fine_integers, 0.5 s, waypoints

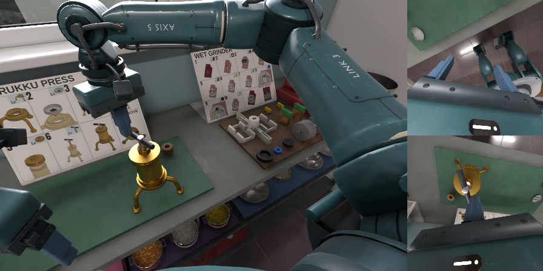R 471 -44 246, 1 0 -100, -39 92 0, 0. L 297 120 225, 0 0 -100, -60 -80 0, 92. Base. Camera 103 -40 513, 66 -36 -66, -48 -88 0
47147,-4448,24636,-6231,30693,-20,0,29726,12004,22538,29756,-10022,-72,9171,0,0,0

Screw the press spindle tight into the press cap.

45525,-6980,25036,-6216,30706,-122,2800,29754,11938,22491,29760,-10050,-59,9171,21,-34,-6
